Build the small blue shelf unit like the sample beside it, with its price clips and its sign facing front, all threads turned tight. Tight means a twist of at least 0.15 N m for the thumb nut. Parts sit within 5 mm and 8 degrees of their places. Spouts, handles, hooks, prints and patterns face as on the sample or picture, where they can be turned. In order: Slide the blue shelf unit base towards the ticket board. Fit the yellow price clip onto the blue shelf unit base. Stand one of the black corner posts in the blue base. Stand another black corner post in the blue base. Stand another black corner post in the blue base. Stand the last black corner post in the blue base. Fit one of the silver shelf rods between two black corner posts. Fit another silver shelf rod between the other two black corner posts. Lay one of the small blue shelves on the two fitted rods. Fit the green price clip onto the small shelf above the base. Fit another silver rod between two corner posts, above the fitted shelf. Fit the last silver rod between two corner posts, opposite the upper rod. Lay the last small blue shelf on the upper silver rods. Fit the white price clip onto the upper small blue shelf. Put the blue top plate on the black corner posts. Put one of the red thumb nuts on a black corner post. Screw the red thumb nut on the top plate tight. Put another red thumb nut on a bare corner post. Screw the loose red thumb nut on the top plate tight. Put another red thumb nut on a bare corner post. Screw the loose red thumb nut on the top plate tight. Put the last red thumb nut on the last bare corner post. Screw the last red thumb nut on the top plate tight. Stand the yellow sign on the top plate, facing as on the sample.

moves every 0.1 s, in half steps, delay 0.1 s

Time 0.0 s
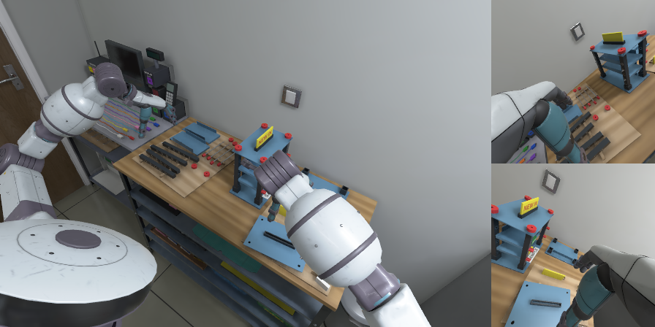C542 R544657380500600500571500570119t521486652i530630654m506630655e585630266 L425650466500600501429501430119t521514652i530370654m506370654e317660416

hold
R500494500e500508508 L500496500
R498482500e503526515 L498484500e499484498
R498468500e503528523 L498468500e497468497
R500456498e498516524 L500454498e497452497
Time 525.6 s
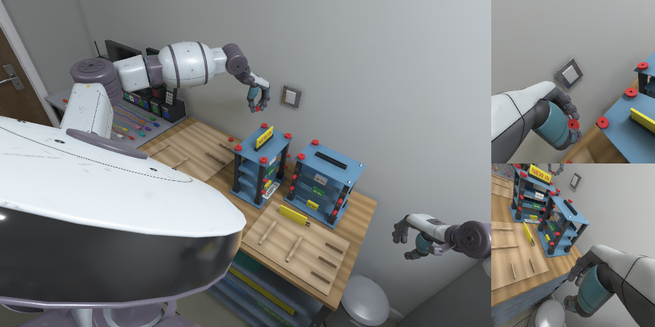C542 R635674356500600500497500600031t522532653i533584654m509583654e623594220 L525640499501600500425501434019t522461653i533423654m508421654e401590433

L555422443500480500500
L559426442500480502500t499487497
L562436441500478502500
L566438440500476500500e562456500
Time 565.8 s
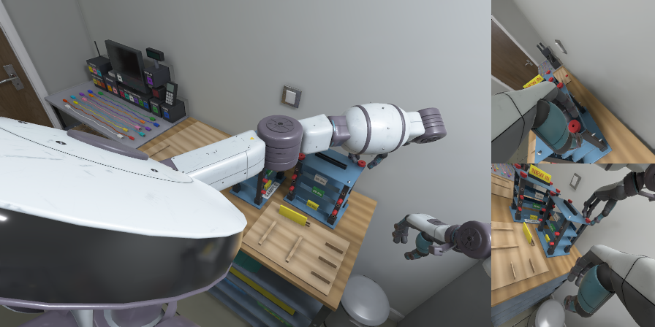C542 R635674356500600500497500600031t522532653i533584654m509583654e623594220 L621655433501600500574499433035t522470653i533414655m509415654e531603387

hold
hold
hold
Li500502499
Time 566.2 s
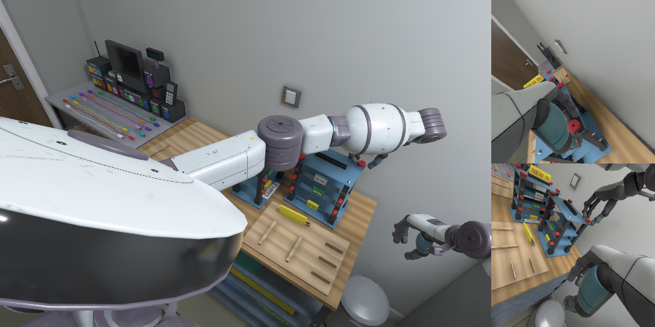C542 R635674356500600500497500600031t522532653i533584654m509583654e623594220 L622655432501600500574499433035t522470653i533414655m509415654e531603387

L500502500t500497500i500506499m500504500
L500504500t500495500i500506500m500505500
L498506500m500505500
Lt500496500i500504500m500505500
L500504500t500496500i500506500m500505500
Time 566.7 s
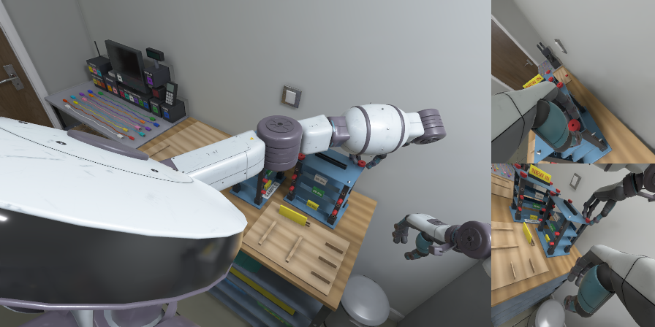C542 R635674356500600500497500600031t522532653i533584654m509583654e623594220 L621656432501600500574499433025t522465653i533420655m509420655e531603387

L500502500m500501500
Lt500501500i500502500m500499500
L502500500500504500500t500496499i500501499m500503499
L502502500500520500500t500491498i499503498m500506498e476494533
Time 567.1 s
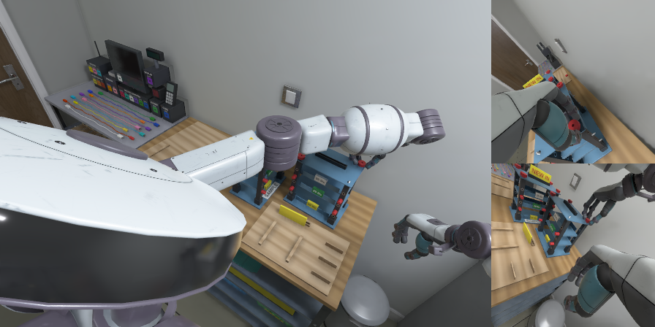C542 R635674356500600500497500600031t522532653i533584654m509583654e623594220 L621656432501600500574499433022t522464653i534423655m509421655e530604387

L500500500500540500500t500492498
L498500500500564500500t500492498i499505499
L498500500498582500500t500491498i499505499m499506498
L498500501498592500500t501490497i499506498m499507497e406488593
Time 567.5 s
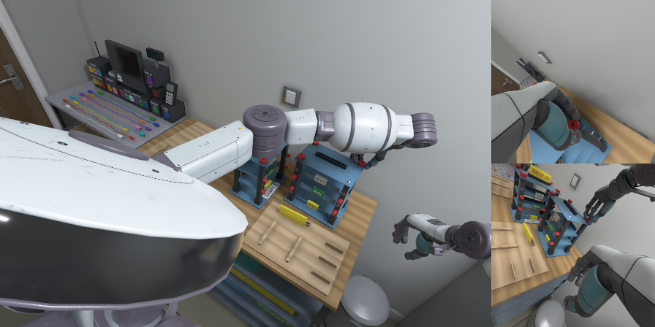C542 R635674356500600500497500600031t522532653i533584654m509583654e623595220 L621656432500600500545500411019t522462653i534424654m509422655e522603399

L498500500498596500500t501488497i499506498m499507497
L498500500496598499500e401494577
L498500500496600499500
L498500501497600497500e408506558
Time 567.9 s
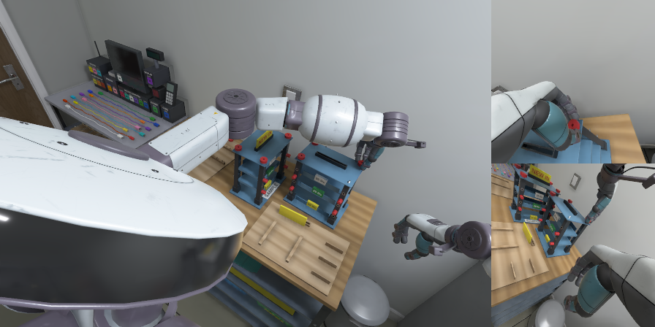C542 R635674356500600500497500600031t522532653i533584654m509583654e623595220 L621655432499600500476500403018t522462653i533424654m508423654e502601416

L498500501497598497500
L500500502497592497500e434512536
L500500502496584499500e451506525
L500500502496580499500
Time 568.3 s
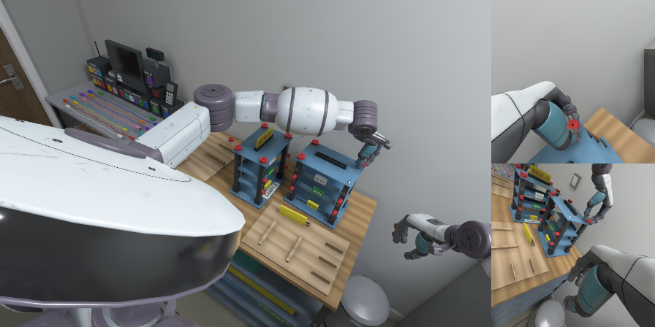C542 R635674356500600500497500600031t522532653i533584654m509583654e623594220 L621655432500600500419500441018t522462653i533424654m508423654e486602426

L501500502497576497500
L501500502497572497500t499489497e495528503
L500500502498570500500
L501500502498570500500
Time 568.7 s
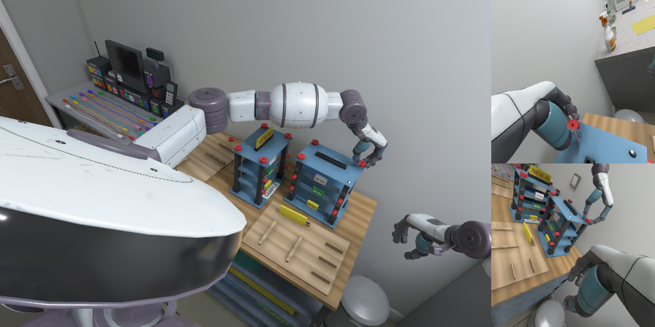C542 R635674356500600500497500600031t522532653i533584654m509583654e623594220 L621655432500600500400500493018t522462653i533424654m508423654e481606428

L502500500498572500500
L502500500498574500500
L502500500498578501500
L502500500498560501500
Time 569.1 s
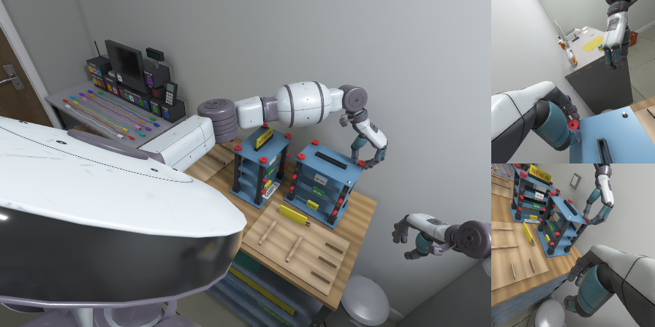C542 R635674356500600500497500600031t522532653i533584654m509583654e623595220 L621655433501600500411501545018t522462653i533424654m508423654e489613424

hold
hold
hold
L500498500500500500500t500490498i500504499m501505499
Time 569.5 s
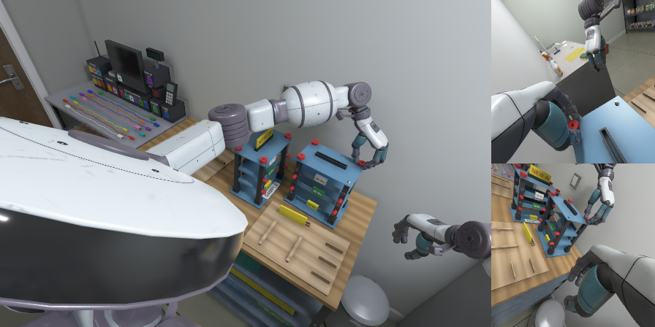C542 R635674356500600500497500600031t522532653i533584654m509583654e623595220 L621655433500600499421501561018t521462653i533425654m508423654e497613419

Lt500495499i500502500m500502500
Lt501500500i499500500m500500499
L500496500t500501500i499499500m499500500
L500494500m500499500
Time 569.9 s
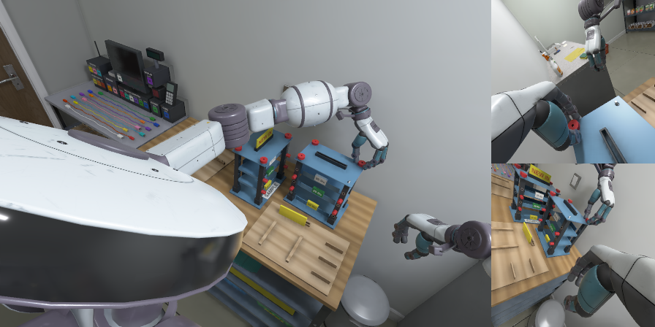C542 R635674356500600500497500600031t522532653i533584654m509583654e623595220 L621655433501600499421501562020t521464653i533424655m508422654e498613419

L500494500t500501500i500499500m500499500
L500496500502496500500i500498499m500498499
L500498500501480502500t500505499i500494499m500495499
L498500500500460500500t500506500i500493500m500495500
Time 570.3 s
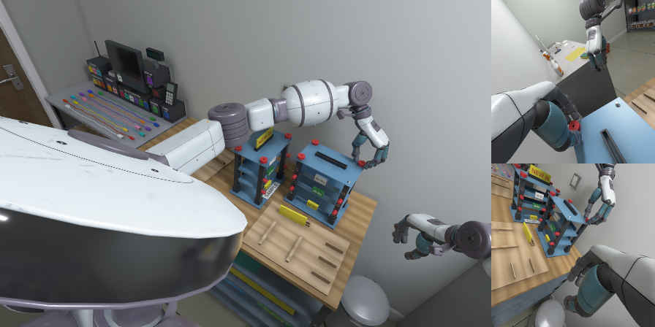C542 R635674356500600500497500600031t522532653i533584654m509583654e623595220 L621654433500600500419500559024t521465653i533422654m508420654e497613419

L498502500500442500500t500504500m501496501
L498502500500432500500
L500498498500428498500m501499500e446474528
L500500498500426498500m500499500
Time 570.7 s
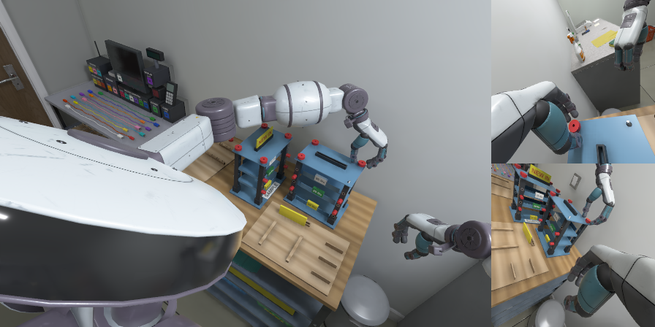C542 R635674356500600500497500600031t522532653i533584654m509583654e623595220 L621654433499600499402499520034t521470653i533416654m509416655e487612425

L500498498500426498500e474480512
L500502498500428498500
L500502498502426500500
L502500500502422500500
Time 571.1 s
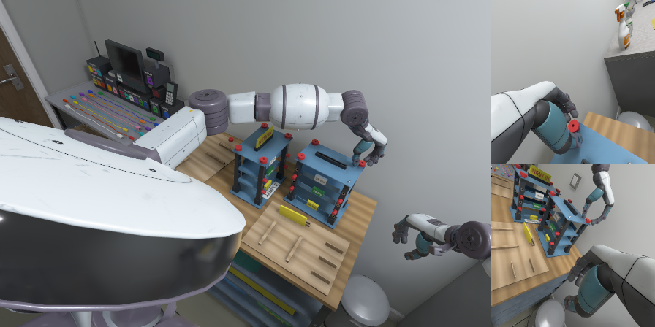C542 R635674356500600500497500600031t522532653i533584654m509583654e623594220 L621654432500600498406500466034t521470653i533416654m509415655e481608428

L502500499502418500500e537476484
L503500497502412500500
L502498499504406501500
L502498500503402503500e584484448
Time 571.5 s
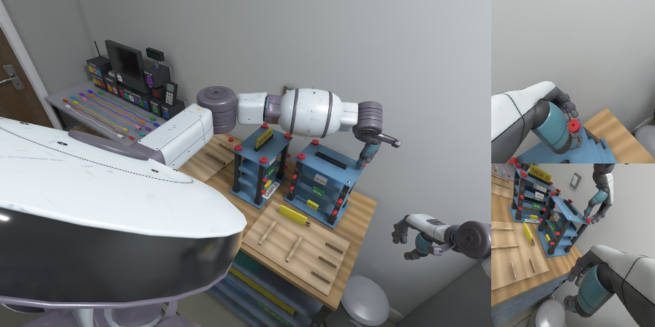C542 R635674356500600500497500600031t522532653i533584654m509583654e623595220 L621654432501600498443499418034t521470653i533416654m509415655e488604425

L502500500501400502500
L502498499503400503500i501499500e600494427
L500502498503400505500
L502500499501402504500
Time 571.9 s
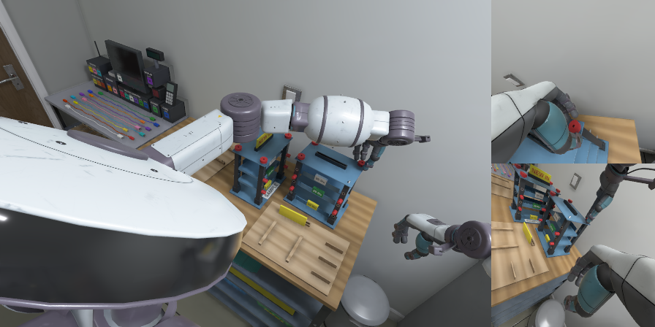C542 R635674356500600500497500600031t522532653i533584654m509583654e623595220 L621654432502600499513498401034t521470653i534415654m509415655e506602413

L500498498501414502500e592502407
L500500498503428503500
L499500498501440502500e575492409
L499504498501464502500
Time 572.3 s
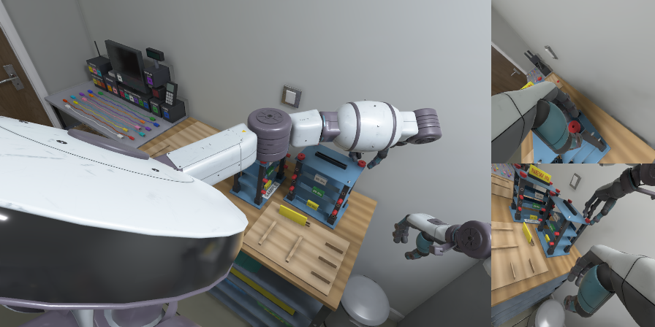C542 R635674356500600500497500600031t522532653i533584654m509583654e623594220 L622654433502600499567498426035t521470653i534415654m509415655e525603395

L500498498501488502500
hold
L498500501
hold
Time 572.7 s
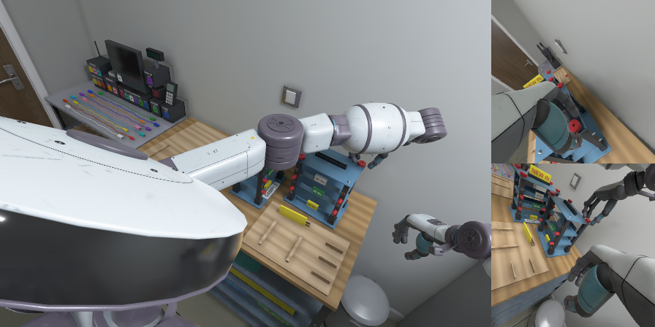C542 R635674356500600500497500600031t522532653i533584654m509583654e623594220 L622655432501600500574499433035t521470653i534415654m509415655e531602387

hold
hold
L500500498
hold
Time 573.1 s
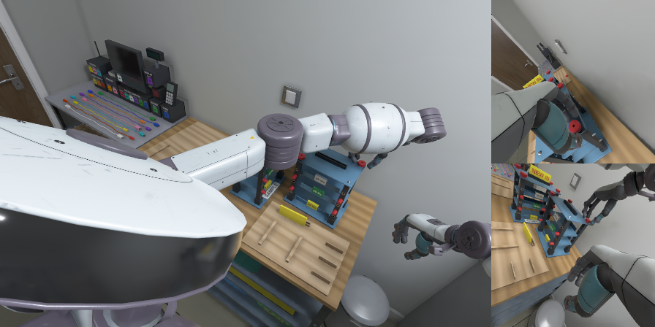C542 R635674356500600500497500600031t522532653i533584654m509583654e623594220 L622655432501600500574499433035t521470653i534415654m509415655e531602387

L500502500t500496500i500503500m500504500
L500504500t500495500i500504500m500505500
L500506500t500495500i500504500m500505500
L500506500t500496500i500504500m500505500
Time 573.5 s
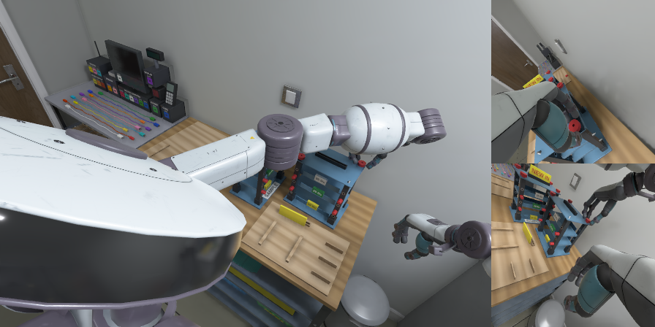C542 R635674356500600500497500600031t522532653i533584654m509583654e623594220 L621655432501600500574499433028t521466653i534418654m509419655e531602387

Lt500496500i500504500m500505500
Lt500496500i500504500m500501500
Lt500501500i500505500
Li500505500m500499499
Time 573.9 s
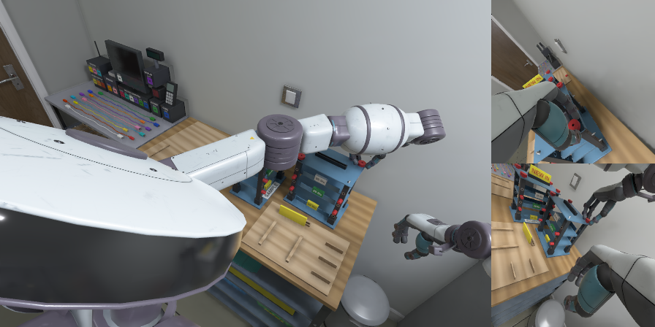C542 R635674356500600500497500600031t522532653i533584654m509583654e623594220 L621656432501600500574499433021t521463653i534422655m509421655e531603387

L502502500500512500500t500498499i499500500m500502499
L502502500500532500500t501492499i499502499m500505499
L500500500500554500500t501488497i499504498m500507498
L498500500498574500500t500491498i499504498m500506498e420488592
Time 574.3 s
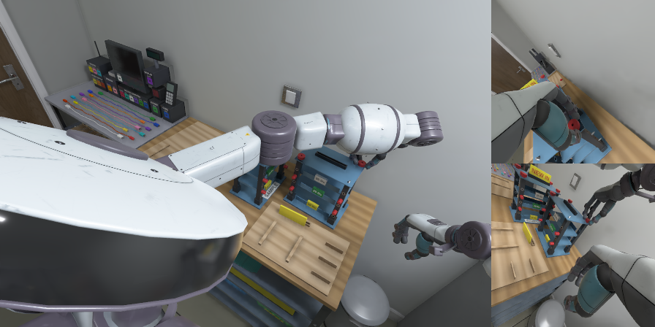C542 R635674356500600500497500600031t522532653i533584654m509583654e623594220 L622656432500600500563500422020t522462653i534423655m509421655e527603392

L498500500498586500500t500490498i499505499m500507498
L498500500498592500500t500489497
L500500500496596499500t500487496i499506498m500507497e402492581
L500500500496598499500m500508497
